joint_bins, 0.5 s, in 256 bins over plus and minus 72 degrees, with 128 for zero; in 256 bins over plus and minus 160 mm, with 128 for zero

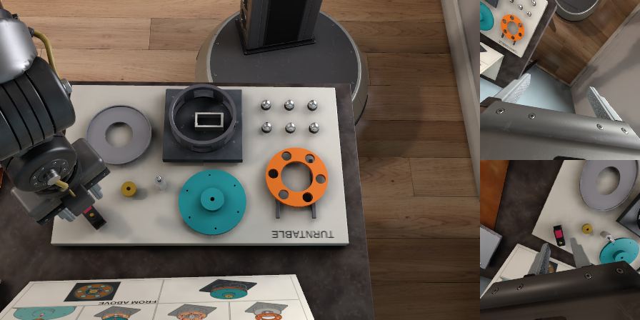R joints 101 54 -125 79 -66 11 85, 530 -518 852, 0 0 -100, -51 86 0, 40. L joints 138 -4 -146 86 -32 52 -167, 567 79 1103, 0 0 -100, -17 98 0, 110. Torso joints 708. Camera 782 -359 1564, -35 11 -93, 21 98 3

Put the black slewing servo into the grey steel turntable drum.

127 128 128 127 129 128 128 92 128 128 128 128 128 128 128 255 128
